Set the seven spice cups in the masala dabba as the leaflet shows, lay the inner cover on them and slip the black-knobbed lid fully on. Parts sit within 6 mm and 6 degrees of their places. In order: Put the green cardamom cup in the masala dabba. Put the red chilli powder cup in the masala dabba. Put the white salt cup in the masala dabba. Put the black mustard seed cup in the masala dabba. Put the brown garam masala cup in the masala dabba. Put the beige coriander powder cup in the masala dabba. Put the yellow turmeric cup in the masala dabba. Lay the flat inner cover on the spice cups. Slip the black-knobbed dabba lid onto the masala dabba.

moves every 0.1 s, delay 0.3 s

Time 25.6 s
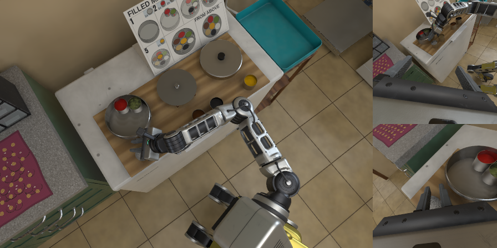C574 R448737295424565506508500600022e548724328 L453689207505552585585543469110e458723125

R502501496
hold
hold
hold
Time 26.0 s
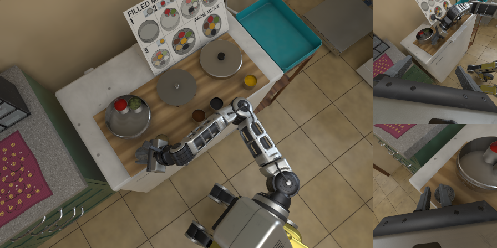C574 R452738286425565505506500600022e547724327 L453689207505552585585543469110e458723126

R501507498
R502514497
R501516498
R500514499
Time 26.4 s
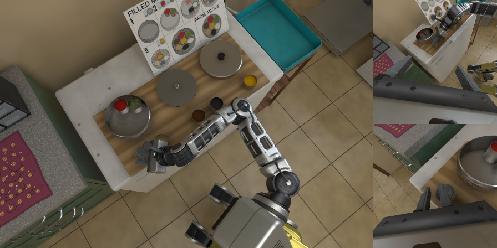C574 R453739286425565505506500600022e547725327 L453689207505552585585543469110e458723126

R501509499
R501505500
R500502500
hold
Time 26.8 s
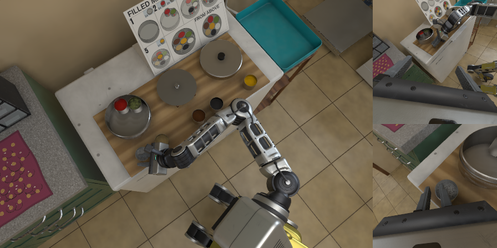C574 R453745285425566505506500600022e547728328 L453689207505552585585543469110e458723126

hold
R500500500500500500478
hold
hold
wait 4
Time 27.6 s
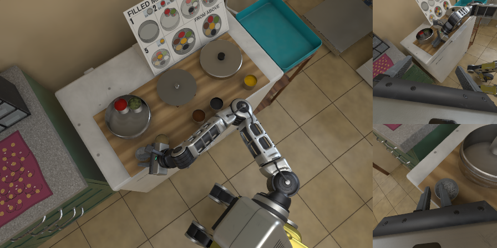C574 R453746285425566505506500600022e547728328 L453689207505552585585543469110e458723126

hold
hold
hold
R500491500500501500500
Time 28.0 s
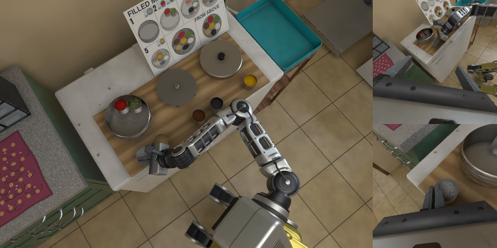C574 R453746285425566504506500600004e547729328 L453689207505552585585543469110e458723126

R500480502500503500500
R499466509500505500500
R498459520500507500500
R496464534500509501500
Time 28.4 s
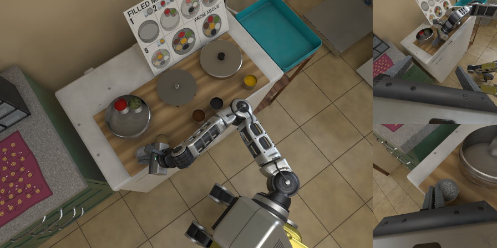C574 R453743285425566505507500600004e547728328 L453689207505552585585543469110e458723126

R495476546500509501500
R494489553500508500500
R494496554501507500500
R495501551501507500500
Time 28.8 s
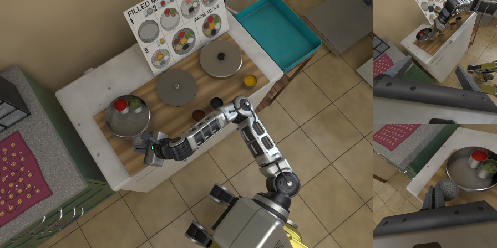C574 R452729293425565512516500599004e546720327 L453689206504552585585543469110e458723126

R495504546500506500500
R497507531500504501500
R499509515
R500507504501501500500
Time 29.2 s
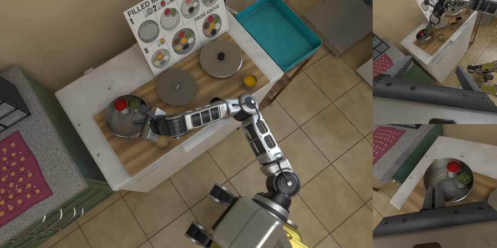C574 R450727318428566521528500596004e551720329 L453689207504552585585543469110e458723126

R500503501
R500501499
hold
hold
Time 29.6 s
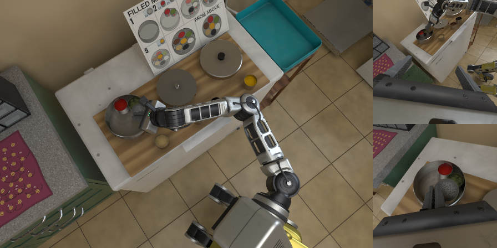C574 R449730324428565524531500595004e553722330 L453689207504552585585543469110e458723126

hold
R499508500498500501500e502502501
R499517500497500502500e507507503
R500525501
R501527502499500501500
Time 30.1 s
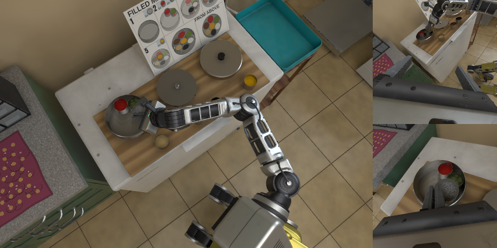C574 R449731324428565523531500595004e552722330 L453689207505552585585543469110e458723126

R502523503
R502516503
R501509502
R500505500500500499510
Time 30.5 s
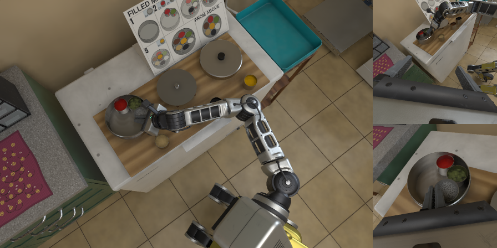C574 R449741325427564522531504595004e555727331 L453689207505552585585543469110e458723126

hold
R500501500500500500500
hold
hold
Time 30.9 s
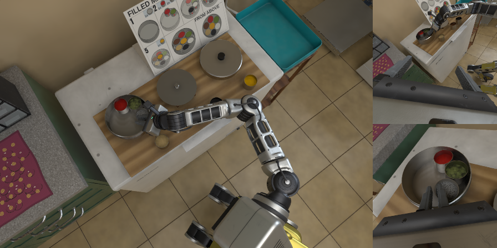C574 R449745325427565522531503595014e557729331 L453689207505552585585543469110e458723126

hold
R500491500
R503481501
R517476505500501499500
R533479510500502499508
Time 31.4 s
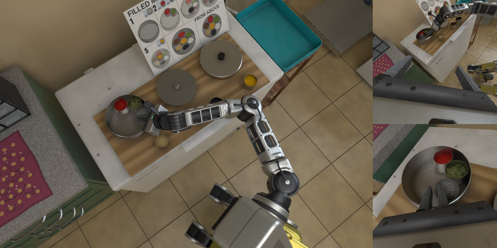C574 R449745325427565522531503595014e557729332 L453689207505552585585543469110e458723126

R545487514501502499500
R551496515
R553500516500501499500
R553501516500502499500
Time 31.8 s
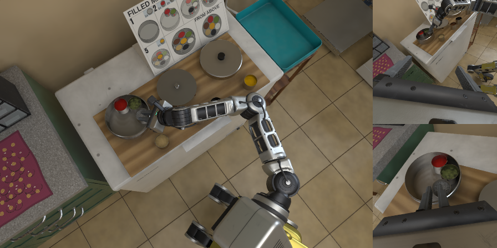C574 R454737327427565522532503595015e562726333 L453689207505552585585543469110e458723126

R552501515
R553501515500501499500
R553502516500502498500
R553502516
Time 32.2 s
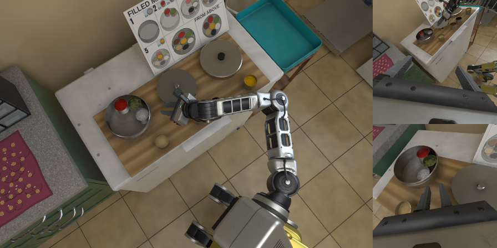C574 R479735334429565525535502594022e583726335 L453689207505552585585543469110e458723126

R552503516500501499500
R552504516500501499500
R549505515500502499500
R544506513e540495471
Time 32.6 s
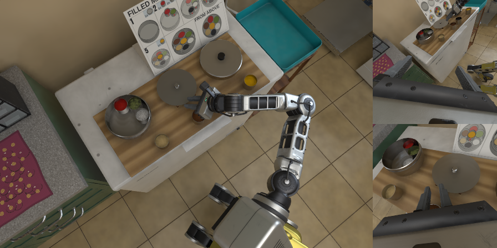C574 R502736341430566527537501593022e608724330 L453689207505552585585543469110e458723126

R532505509500501499500e526500479
R520503506e514500487
R510502503
R505501501
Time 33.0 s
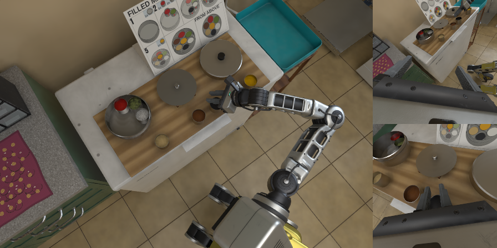C574 R523738347431567529539500592022e629721318 L453689207505552585585543469110e458723126

hold
hold
hold
R502507501
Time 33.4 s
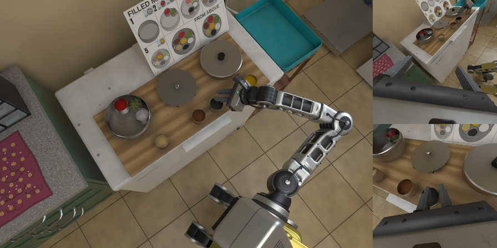C574 R529739349432567529539500592022e633721314 L453689207505552585585543469110e458723125

R504514502
R504516501
R502513501
R501509500
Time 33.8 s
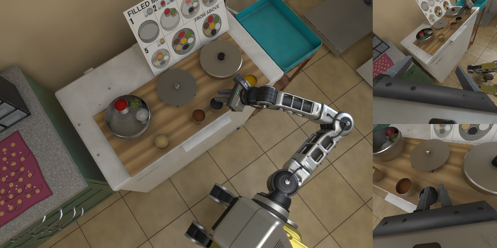C574 R529741349432567529539500592022e633721313 L453689207505552585585543469110e458723125

R500505500
R500502500
hold
hold
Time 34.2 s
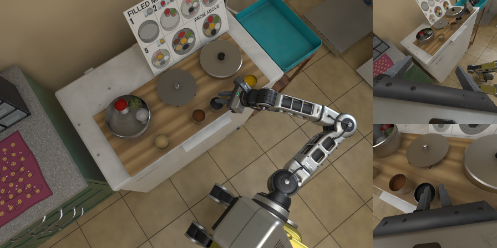C574 R530745349432567529539500592022e635721311 L453689207505552585585543469110e458723125

R500500500500500500478
hold
hold
hold
hold
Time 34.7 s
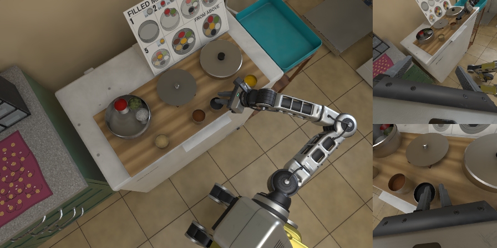C574 R530746349432567529539500592016e635721311 L453689207505552585585543469110e458723125

hold
R500491499500498500500
R498481499500495500500
R492468497500490500500
R484461494500486500500
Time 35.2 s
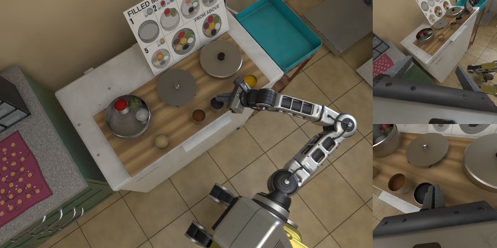C574 R530746349432567529539500592004e635721311 L453689207505552585585543469110e458723125

R471465490500484500500
R459475487500484500500
R452486485500485500500
R449495485500486501500
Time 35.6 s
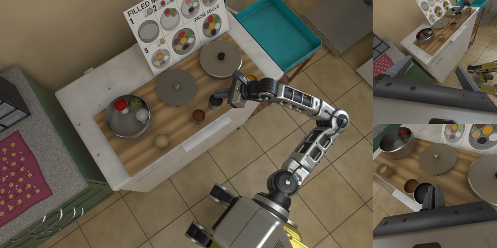C574 R525732347428568517523500597004e630721316 L453689207504552585585543469110e458723125

R449499485500487501500
R449500485500488500500
R449500485500488500500
R449500485500487501500e450499509 Le501500500
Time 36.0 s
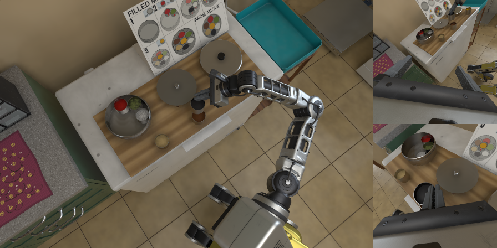C574 R505727341426568500501500600004e611723329 L453689207504552585585543469110e458723125

R450500485500487501500
R450499485501487501500
R450500485501487500500
R450500485500488500500
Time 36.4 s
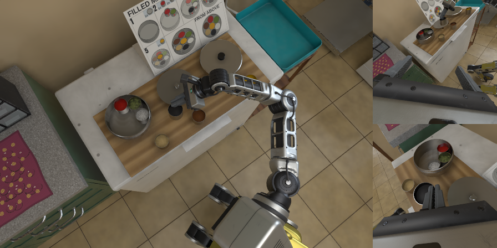C574 R482727335428568486482501598004e588724335 L453689207504552585585543469110e459723125

R451500485500488500500
R451500486500488501500
R455502487500489501500
R461504489500491501500
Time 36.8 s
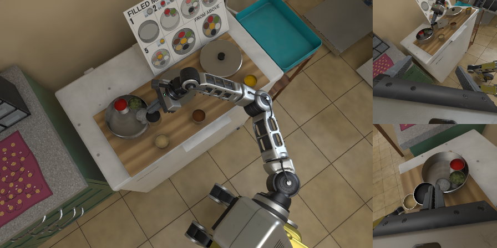C574 R461727328432568472463500593004e564723334 L453689207504552585585543469110e459723125

R476506494500494500500
R490508498
R498506501
R500504501500500501500
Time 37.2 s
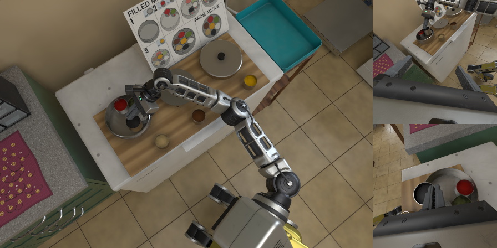C574 R442728322437567462448500586004e542719325 L453689207504552585585543469110e459723125

hold
R500500500500500500500
R500500500
hold
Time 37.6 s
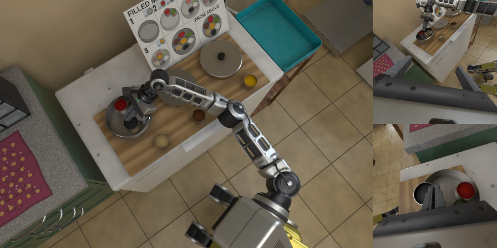C574 R441730322437567461447500585004e540720323 L453689207504552585585543469110e459723125

R501501500
R501507500502500501500
R501514501504500502500
R501523501503500502500
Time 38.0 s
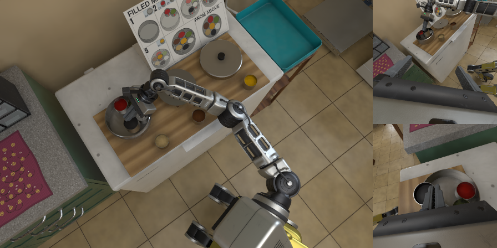C574 R441730322437567461447500585004e540720323 L453689207505552585585543469110e459723125

R502527500
R504524500
R504517500
R503510500
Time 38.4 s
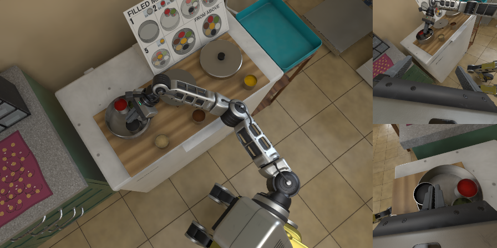C574 R442738322436567464448495585004e542724325 L453689207505552585585543469110e459723125

R501505500501500500510
hold
hold
hold
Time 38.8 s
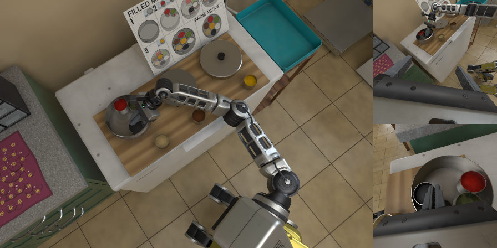C574 R443745323435567464448495585006e545729327 L453689207505552585585543469110e459723125

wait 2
R500492500499502500500
R502483500499504500500
R515478501499508500500
R530479502499512500508
R542486502499513500500
